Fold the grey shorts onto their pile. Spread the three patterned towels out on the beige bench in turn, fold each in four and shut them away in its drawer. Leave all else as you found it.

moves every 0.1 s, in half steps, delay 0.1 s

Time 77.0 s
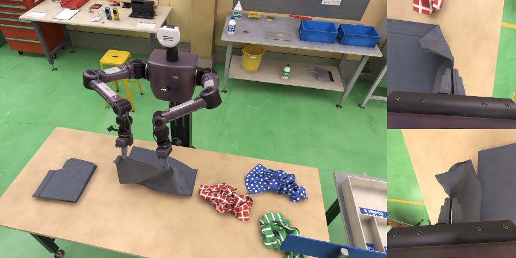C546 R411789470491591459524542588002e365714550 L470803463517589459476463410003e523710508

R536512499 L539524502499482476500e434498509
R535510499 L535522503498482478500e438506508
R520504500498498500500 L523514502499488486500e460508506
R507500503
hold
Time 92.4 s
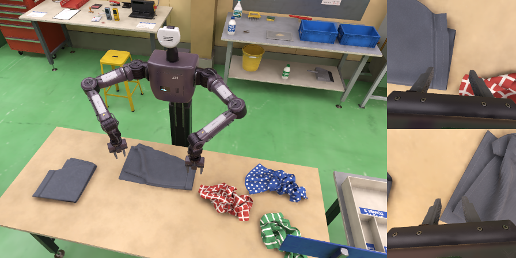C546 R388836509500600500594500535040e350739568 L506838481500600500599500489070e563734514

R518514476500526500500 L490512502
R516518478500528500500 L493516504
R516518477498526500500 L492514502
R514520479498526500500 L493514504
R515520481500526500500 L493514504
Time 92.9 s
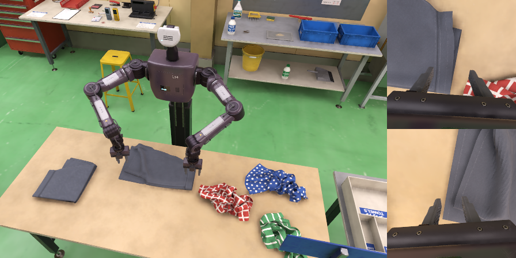C546 R392841502500600500599500511040e355743561 L503842481500600500599500489070e560737513

R514520479500528500500 L493514504
R516524478500528500500 L493514504
R516524478500526500500 L495516503
R513522481498524500500 L496514503
R508512490498514500500 L498508502
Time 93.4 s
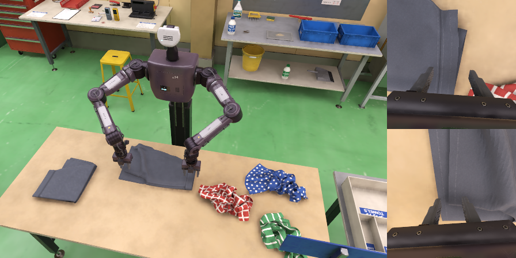C546 R396848496500600500599500484040e361748554 L501846481500600500599500489070e558740512

R502502500500504500500
hold
hold
hold
hold
R500508502
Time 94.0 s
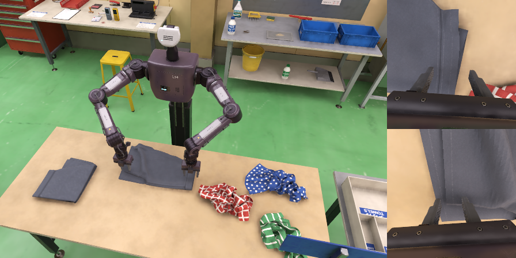C546 R397849495500600500598500480040e363749553 L501847481500600500599500489070e557740512

R500516502
R500520502
R500518502
R500510502
R500502502
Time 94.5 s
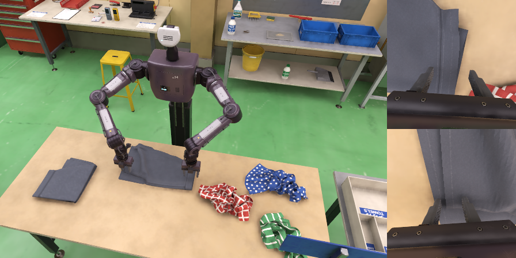C546 R397853495500600500598500480040e364751553 L501847481500600500599500489070e557740512

hold
hold
R500500502500500500490
R500500502500500500490
R500500502500500500490
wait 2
R500498502498500500494
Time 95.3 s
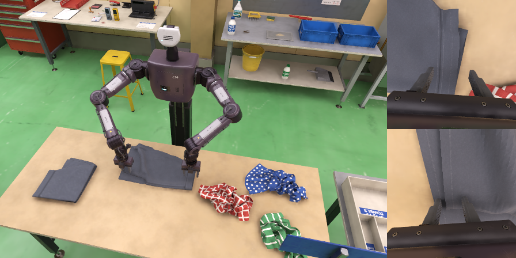C546 R397854495500600500598500480033e364751553 L501847481500600500599500489070e557740512

hold
hold
hold
hold
hold
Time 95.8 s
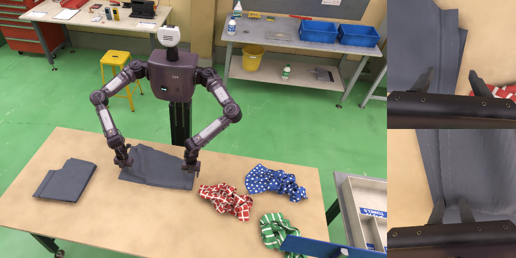C546 R397854495500600500598500480027e364751553 L501847481500600500599500489070e557740512

hold
R500500502500500500490
R500500502500500500490
R500500502500500500496
hold
hold
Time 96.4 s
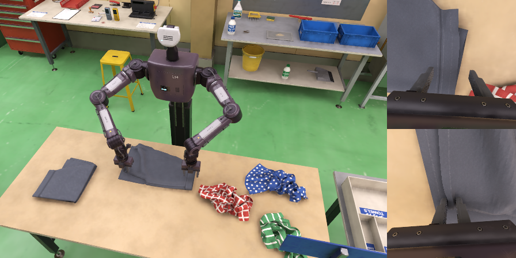C546 R397854495500600500598499480017e364752553 L501847481500600500599500489070e557740512

hold
hold
hold
R503498504500500500493
R501498504500500500493
R500500502500500500495
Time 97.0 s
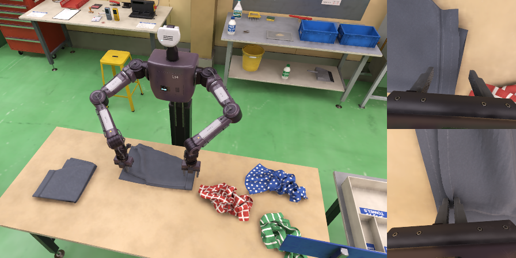C546 R397854495500600500598500480009e364751553 L501847481500600500599500489070e557740512

R500500502500500500495
hold
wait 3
R498488498
R497474495
R495472493e500480490
